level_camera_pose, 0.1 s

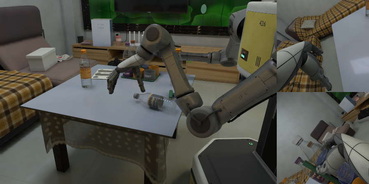R 35 355 1521, -92 -1 -40, -40 -1 92, 54, tips 13 14 134, 26 83 135, 7 84 135, -12 84 131. L -44 338 800, 0 100 0, 100 0 2, 104, tips 9 10 133, 25 -112 135, 6 -113 135, -11 -113 131. Base. Camera 1022, 0 40 92, 100 0 0
R509589630408499460460499592054t500500500i500500500m500500500r500500500 L489584450500600500600500502104t500500500i500500500m500500500r500500500 B500500500

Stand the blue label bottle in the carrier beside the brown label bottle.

R509590630408499460460499592039t496517498i499492499m500495499r500498500
